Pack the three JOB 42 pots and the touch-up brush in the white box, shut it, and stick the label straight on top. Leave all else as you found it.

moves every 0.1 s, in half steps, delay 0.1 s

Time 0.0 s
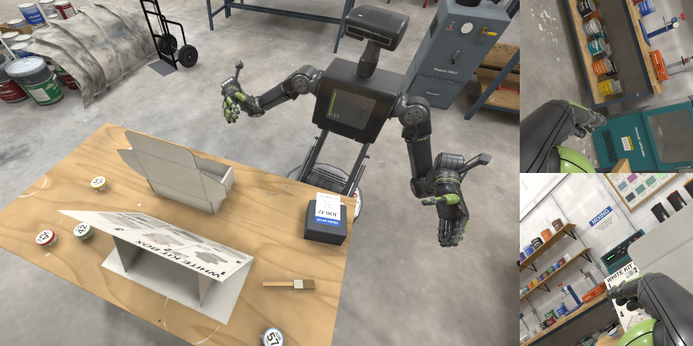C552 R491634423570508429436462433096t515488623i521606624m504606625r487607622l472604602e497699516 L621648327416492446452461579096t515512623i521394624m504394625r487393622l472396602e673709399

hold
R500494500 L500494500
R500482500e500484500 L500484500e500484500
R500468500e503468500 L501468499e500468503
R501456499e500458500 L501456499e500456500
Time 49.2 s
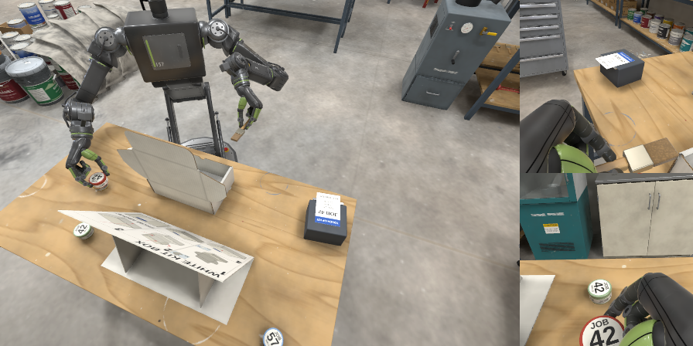C552 R372665378553577465445500417029t514516624i514574625m506545563r490543556l478542551e312666464 L489652426473579445410500544002t517466625i516445625m506455563r489457556l478458551e521655512

R565484580501474501500e502504504
R565484580503474500500e506502500
R565484580501476499500e511506497
R566484578500476500500
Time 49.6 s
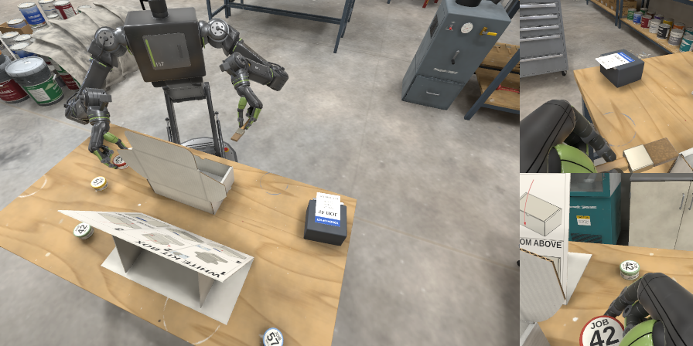C552 R384662393557578474459500409029t514516624i514574625m506545563r490543556l478542551e313667464 L489652426473579444410500544002t517466625i516445625m506455563r489457556l478458551e521655512

R568482574500474500500
R576484563501472499500
R585486547501470499500
R594488525500470500500
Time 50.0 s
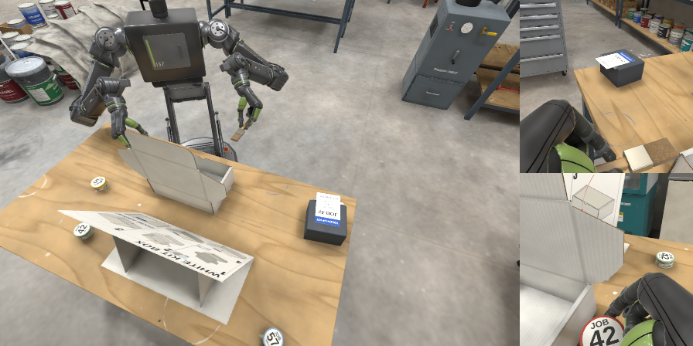C552 R400659409561578485477500403029t514516624i514574625m506545563r490543556l478542551e319669462 L489652426473579444410500544002t517466625i516445625m506455563r489457556l478458551e521655512

R598492501500470500500
R595494477500472500500
R590496456499474499500
R586498443500476497500e560470468
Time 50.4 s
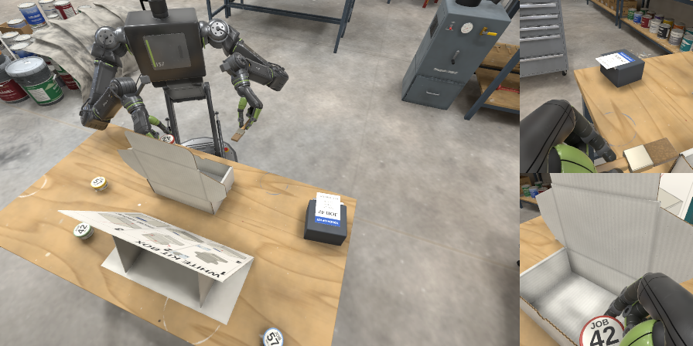C552 R422657410562578500499500400029t514516624i514574625m506545563r490543556l478542551e334667455 L489652426473579444410500544002t517466625i516445625m506455563r489457556l478458551e521655512

R581500439500476497500
R580500438499478499500
R581500436499478499500
R576500439499480499500
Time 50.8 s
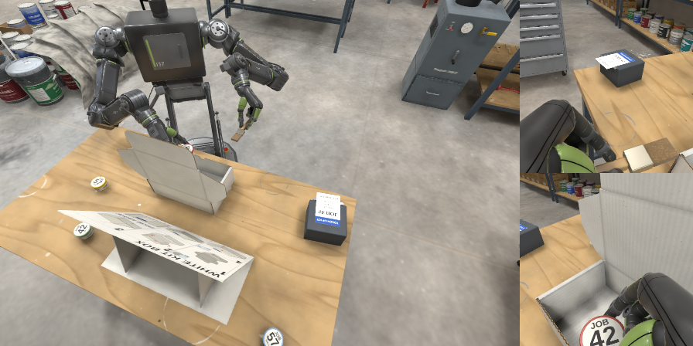C552 R441658398562578512518500402029t514516624i514574625m506545563r490543556l478542551e348660448 L489652426473579444410500544002t517466625i516445625m506455563r489457556l478458551e521655512

R568500445499482499500
R547498462499488499500
R518498481
hold
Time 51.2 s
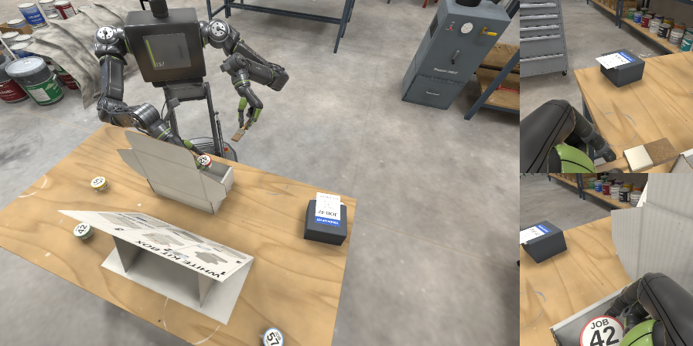C552 R456658387559578521533500405029t514516624i514574625m506545563r490543556l478542551e363650444 L489652426473579445410500544002t517466625i516445625m506455563r489457556l478458551e521655512

R494496500
hold
R497512500
R499540501
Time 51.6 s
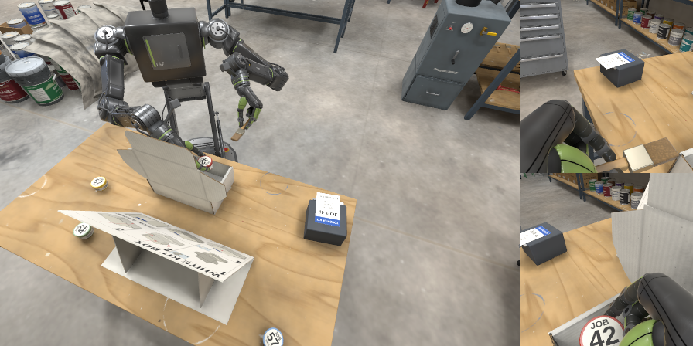C552 R457658386559578520532500405029t514516624i514574625m506545563r490543556l478542551e363650444 L489652426473579444410500544002t517466625i516445625m506455563r489457556l478458551e521655512

R499562501
R497570500
R497568500
R497560503
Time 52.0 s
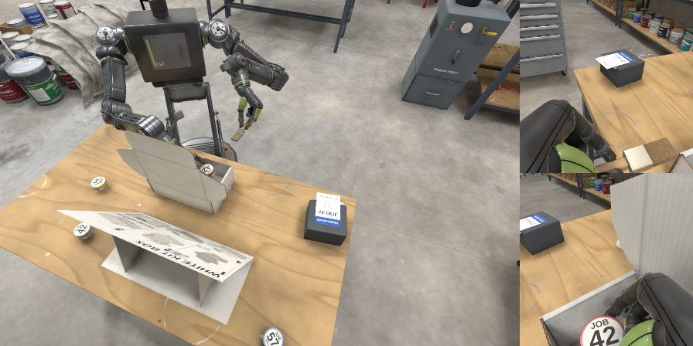C552 R457671386559578520532500405029t514516624i514574625m506545563r490543556l478542551e363656447 L489652426473579444410500544002t517466625i516445625m506455563r489457556l478458551e521655512

R497552503
R499542501
R499528501
hold
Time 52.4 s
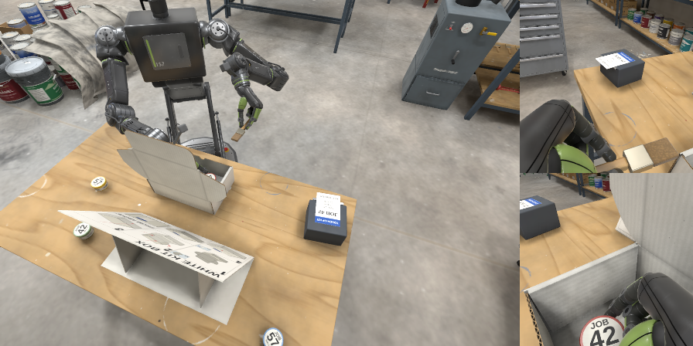C552 R457683386559578520532500405029t514516624i514574625m506545563r490543556l478542551e363661450 L489652426473579444410500544002t517466625i516445625m506455563r489457556l478458551e521655512

hold
hold
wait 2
R494496500
hold
